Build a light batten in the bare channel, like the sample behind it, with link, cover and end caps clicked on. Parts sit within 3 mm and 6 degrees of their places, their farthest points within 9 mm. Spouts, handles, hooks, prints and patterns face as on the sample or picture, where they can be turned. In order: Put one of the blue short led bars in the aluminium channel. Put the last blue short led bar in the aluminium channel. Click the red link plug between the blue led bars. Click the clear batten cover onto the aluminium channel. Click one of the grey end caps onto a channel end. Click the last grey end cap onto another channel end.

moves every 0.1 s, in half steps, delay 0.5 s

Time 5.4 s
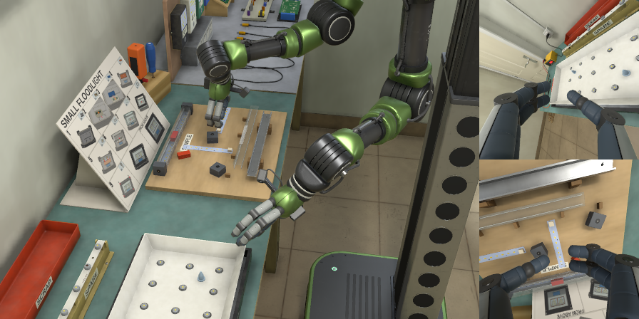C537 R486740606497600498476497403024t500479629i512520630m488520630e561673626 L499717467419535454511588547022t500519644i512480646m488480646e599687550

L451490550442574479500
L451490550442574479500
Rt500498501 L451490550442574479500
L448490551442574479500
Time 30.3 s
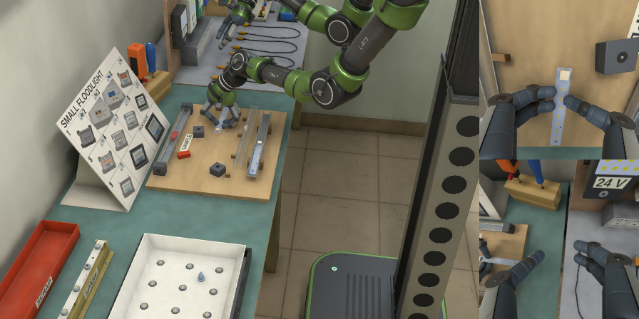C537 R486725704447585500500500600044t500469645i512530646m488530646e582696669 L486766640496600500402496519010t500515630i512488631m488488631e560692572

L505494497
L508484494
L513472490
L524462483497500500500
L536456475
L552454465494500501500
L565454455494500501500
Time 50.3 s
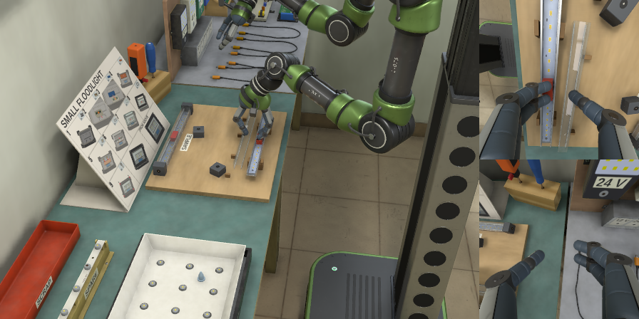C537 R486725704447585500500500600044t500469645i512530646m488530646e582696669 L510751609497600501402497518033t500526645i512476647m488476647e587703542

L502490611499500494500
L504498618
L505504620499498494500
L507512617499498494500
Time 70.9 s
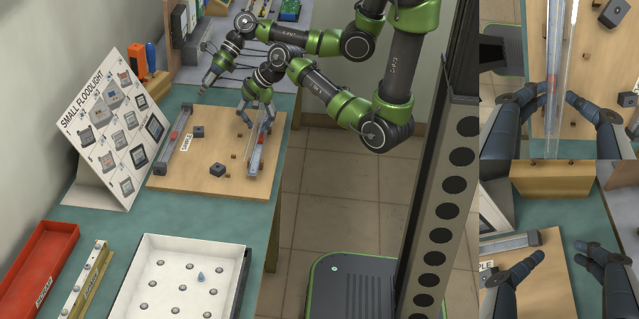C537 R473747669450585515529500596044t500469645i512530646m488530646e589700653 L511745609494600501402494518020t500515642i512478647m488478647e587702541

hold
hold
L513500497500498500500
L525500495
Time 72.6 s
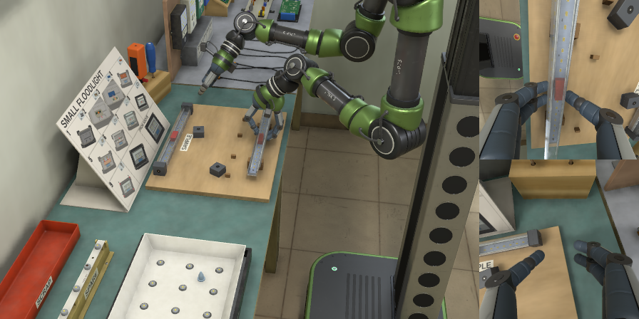C537 R473747669450585515529500596044t500469645i512530646m488530646e589700653 L516751609486599501402486516020t500515642i512478647m488478647e592702535

L498510499497502482500
L501514498
L503518497
L503520497501500498500
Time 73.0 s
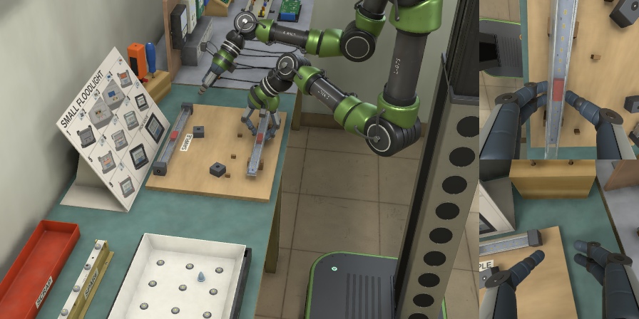C537 R473747669450585515529500596044t500469645i512530646m488530646e589700653 L515752609496600500401496516020t500515642i512478647m488478647e588702540

L503520497
Lt500477489i500529488m500529488
hold
hold
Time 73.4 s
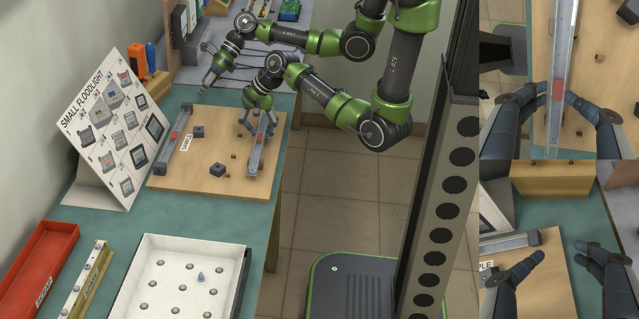C537 R473747669450585515529500596044t500469645i512530646m488530646e589700653 L515752609506600499402506517020t500514642i512477647m488477647e586702543

hold
hold
L503512497
L503506497
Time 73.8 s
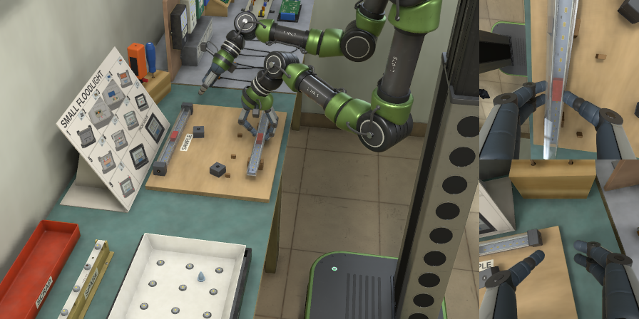C537 R473747669450585515529500596044t500469645i512530646m488530646e589700653 L514752609505600500402505517020t500513640i512476647m488476648e586702543

L503498497
L503492497
L503486497
L503486497
R504498498 L504486498t500475487i500527489m500527489
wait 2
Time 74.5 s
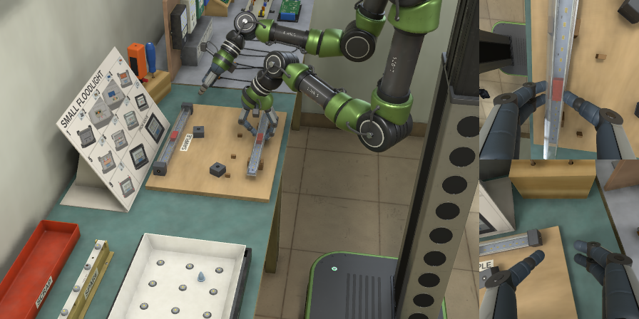C537 R473747669450585515529500596044t500469645i512530646m488530646e589700653 L514752609506600500402506517020t500513641i512476647m488476648e586702543

hold
hold
hold
L504498498501498508500t500474486i500526490
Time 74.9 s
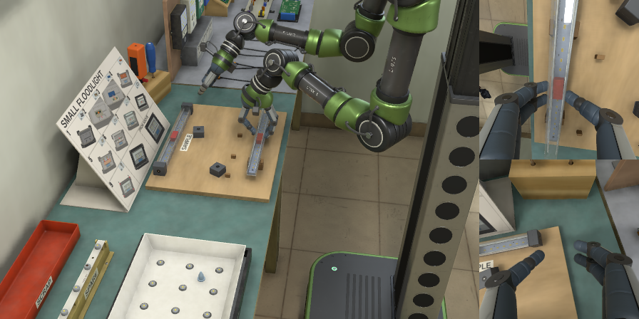C537 R473747669450585515529500596044t500469645i512530646m488530646e589700653 L515750609506600499402506517020t500515642i512478647m488478647e586702543

L507498498502496517500
L511500496504496524500
L513502497504496524500
L506506499503496518500
L500508500
L493508499500498500500
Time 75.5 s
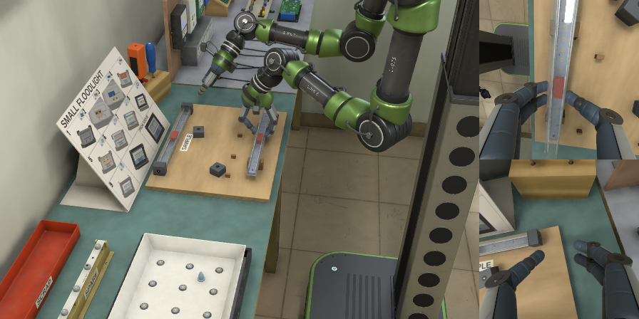C537 R473747669450585515529500596044t500469645i512530646m488530646e589700653 L515750609504600500401504516020t500515642i512478647m488478647e587702541

L489506501498500490500
L490502502497500482500t500473485m500526490
L490500502496500473500
L492504501494500472500
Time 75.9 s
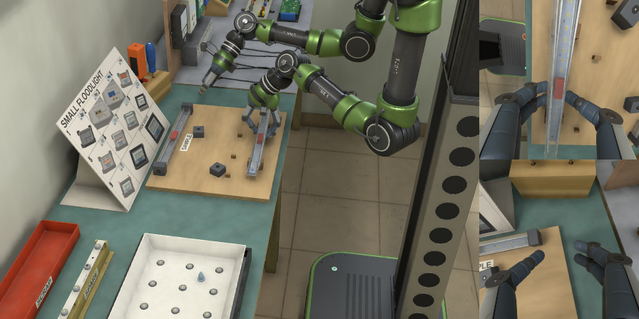C537 R473747669450585515529500596044t500469645i512530646m488530646e589700653 L516750609492600501401492514020t500515642i512478647m488478647e590702538

L493506499496500473500
L498508499497502482500
L501510498
hold
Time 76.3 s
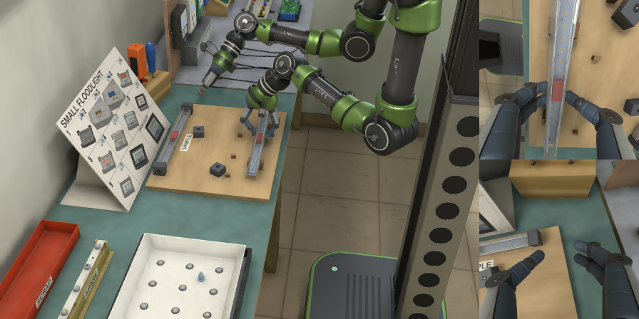C537 R473747669450585515529500596044t500469645i512530646m488530646e589700653 L514751609498600500401498514020t500515642i512478647m488478647e587702541

hold
hold
hold
hold
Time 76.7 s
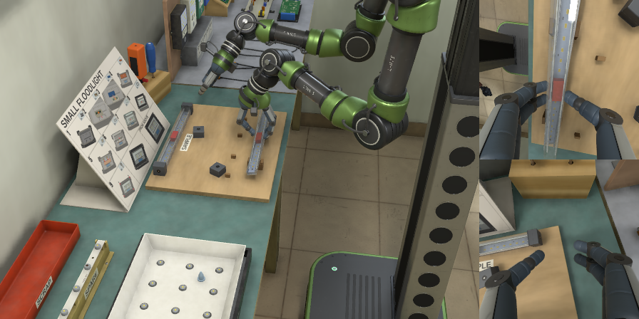C537 R473747669450585515529500596044t500469645i512530646m488530646e589700653 L514752609511599498402511514020t500514642i512477647m488477648e583702545

L500498500502502501500
hold
L500500500500504500500
L500500500500504500500
L500502500
L498504499502502501500
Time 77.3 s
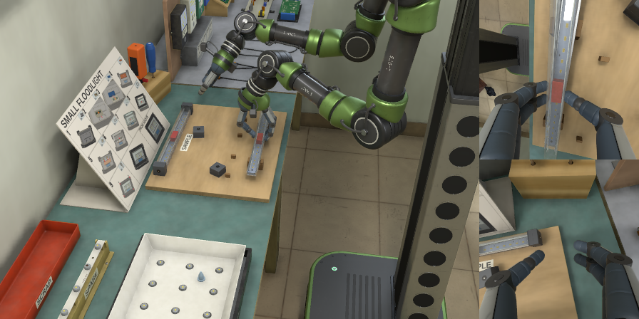C537 R473747669450585515529500596044t500469645i512530646m488530646e589700653 L514753609512599497402513514020t500514642i512477647m488477648e583702545

L498506499
L498508499
L498506499502502501500
hold
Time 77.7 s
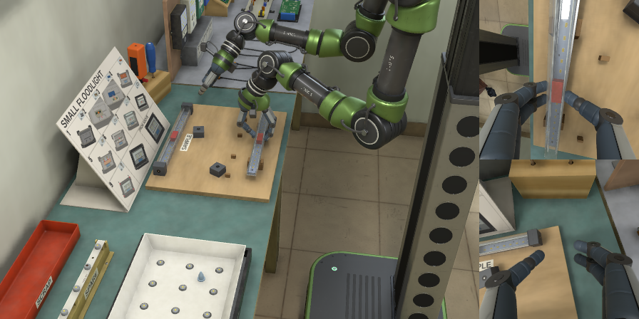C537 R473747669450585515529500596044t500469645i512530646m488530646e589700653 L514753609513599497402513516020t500514642i512477647m488477648e583702545

hold
hold
L500508500
L500510500
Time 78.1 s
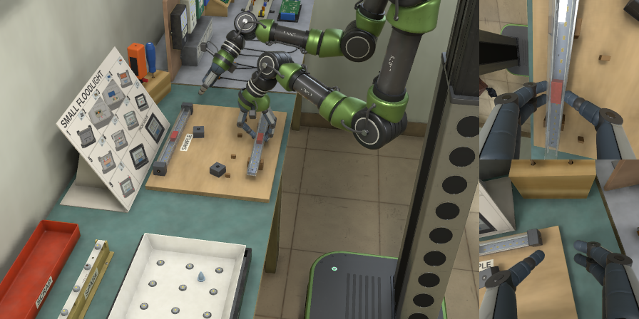C537 R473747669450585515529500596044t500469645i512530646m488530646e589700653 L514754609513599498402513516020t500514642i512477647m488477647e583702545

L501514498
L501520498
L501524498
L501528498t500476488i500528488m500528488
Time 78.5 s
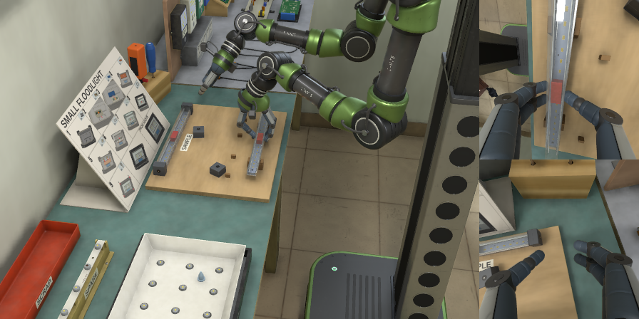C537 R473747669450585515529500596044t500469645i512530646m488530646e589700653 L514754609513599498402513517020t500514642i512477647m488477647e583702545

L501530498
L501532498
hold
hold
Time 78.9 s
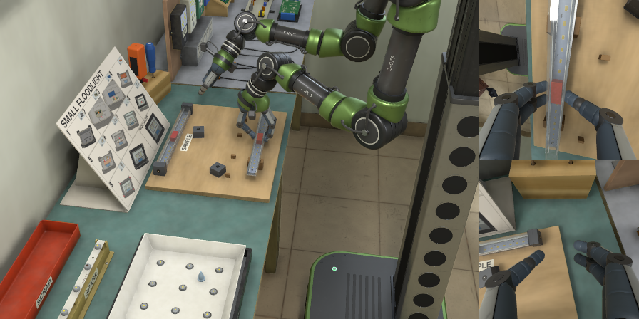C537 R473747669450585515529500596044t500469645i512530646m488530646e589700653 L514754609513599498402513517020t500514642i512477647m488477647e583702545

hold
L503530497
L503532497
hold
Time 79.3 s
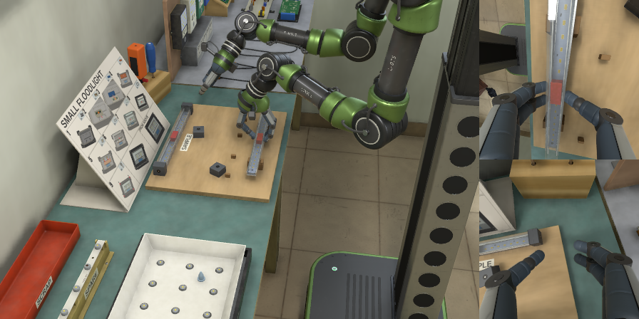C537 R474747669449585515529500596044t500469645i512530646m488530646e589700653 L514755609512599499402512517020t500514641i512476645m488477646e583702545

hold
L503534497
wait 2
L503526497
L503520497
L503510497
L503500497
L501496498499502502500
L501492498496504502500
L502492501495504503500
L502492501495506503500
L500496500i500527490m500527490
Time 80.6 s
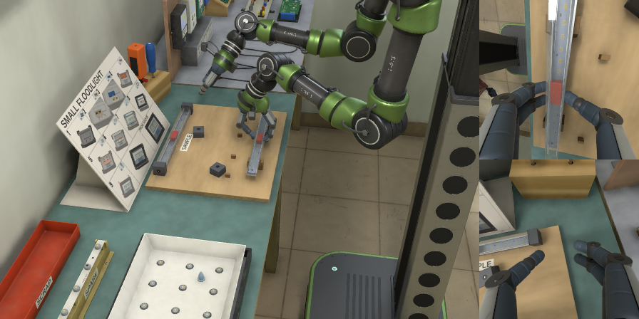C537 R473747669450585515529500596044t500469645i512530646m488530646e589700653 L514754609513599498402513517020t500514641i512476645m488477646e583702545

L500498500
L500500500499500502500
hold
L500498500500498500500t500474486m500526490
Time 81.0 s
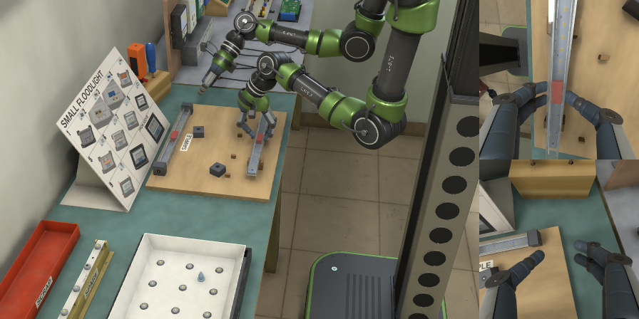C537 R473747669450585515529500596044t500469645i512530646m488530646e589700653 L514753609512599496403513518020t500515642i512478646m488478646e583702545

L498498499500496500500
hold
L500498500502496501500
L500498500502496501500
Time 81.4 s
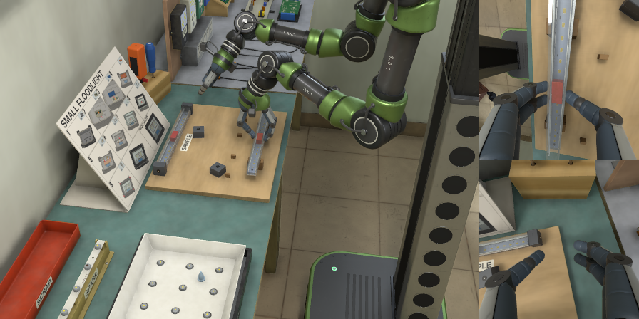C537 R473747669450585515529500596044t500469645i512530646m488530646e589700653 L514754609512599495403513519020t500515643i512478646m488478646e583702546

hold
L500498500499496502500
L500498500499496502500
hold
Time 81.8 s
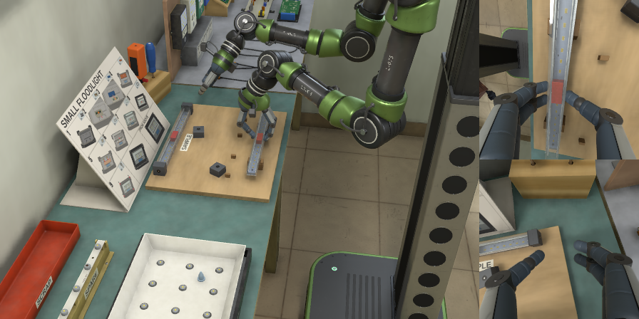C537 R473747669450585515529500596044t500469645i512530646m488530646e589700653 L514754609512599495402513517020t500515642i512478646m488478646e583702546

L500498500500496500500
L500498500500498500500
L500498500500502500500
L500500500500506500500
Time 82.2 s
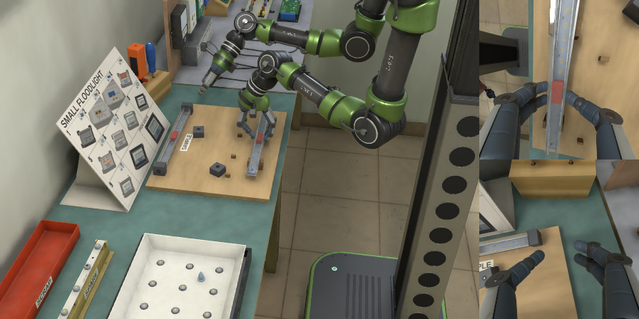C537 R473747669450585515529500596044t500469645i512530646m488530646e589700653 L514754609512599495402512515020t500515643i512478646m488478646e583702546

L500500500502506501500
L501502498
L500502497504504501500
L500504497
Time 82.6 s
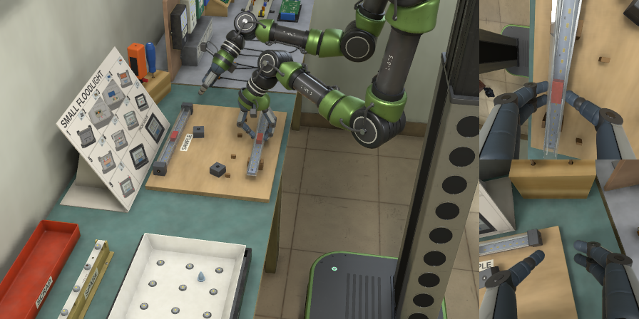C537 R473747669450585515529500596044t500469645i512530646m488530646e589700653 L514754609512599495402513513020t500515643i512478646m488478646e583702546

L500506497506502499500
L500510497
L500516497
L501522498
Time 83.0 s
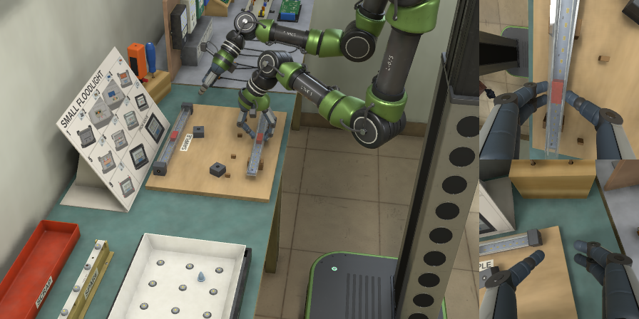C537 R473747669450585515529500596044t500469645i512530646m488530646e589700653 L514754609512599496402512516020t500515642i512478646m488478646e583702545

L501528498
L501532498t500475487m500527489
L501536498
hold
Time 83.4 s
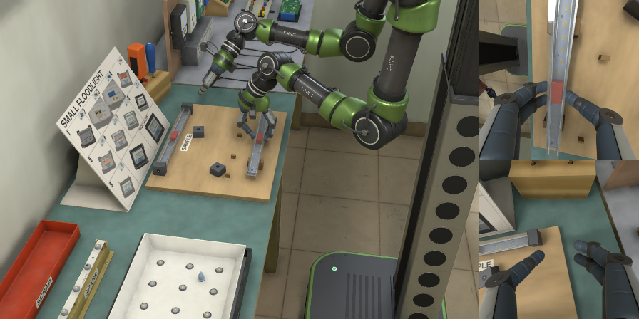C537 R473747669450585515529500596044t500469645i512530646m488530646e589700653 L514754609512599498402512517020t500515642i512477646m488478646e584702545

hold
L503534497
Lt500477489
hold
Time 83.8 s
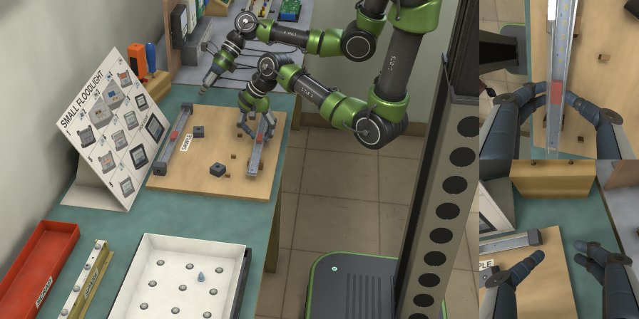C537 R473747669450585515529500596044t500469645i512530646m488530646e589700653 L514754609512599499402512517020t500514641i512477646m488477646e583702545

hold
L503528497
L503520497
L503510497
L503502497
L503496497502498501500
L503492497504496501500
L503492497504494501500
